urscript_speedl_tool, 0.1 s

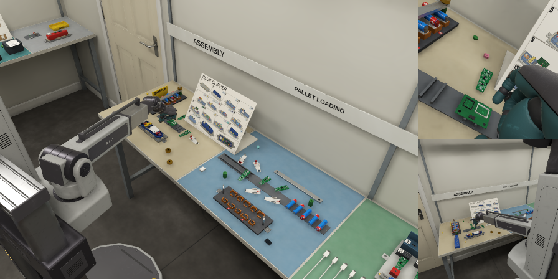R -249 1186 1584, -11 98 15, 76 -1 65, 24, tips 17 18 106, 16 78 105, 7 36 86, -9 31 78, -18 32 70. Base. Camera 2065, -1 65 76, 100 1 0

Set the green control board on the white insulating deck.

speedl(in_tool([-0.016, 0.087, 0.045, 0.05, -0.02, -0.07]), a=5)
rq_move(189)
set_thumb([0.000, 0.000, 0.000])
set_index([0.000, 0.000, 0.000])
set_middle([0.000, 0.000, 0.000])
set_ring([0.000, 0.000, 0.000])
set_little([0.000, 0.000, 0.000])
set_base([0.000, 0.000, 0.00])
